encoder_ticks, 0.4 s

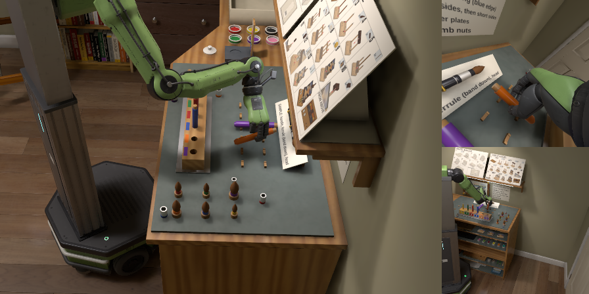R joints 9 37 82 -101 99, 403 -518 900, -1 0 -100, -33 -94 0, 16, tips 15 30 124, 24 61 125, 6 61 125, -10 43 56. Torso joints 826. Base. Camera -360 -1404 1972, 41 59 -70, 84 -54 4
2155,2467,2979,896,3179,16,15,30,124,24,61,125,6,61,125,-10,43,56,826,0,0,2048

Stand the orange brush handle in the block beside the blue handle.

2001,2505,3155,1037,3234,1,17,47,119,23,54,122,5,52,122,-10,43,56,826,0,0,2048
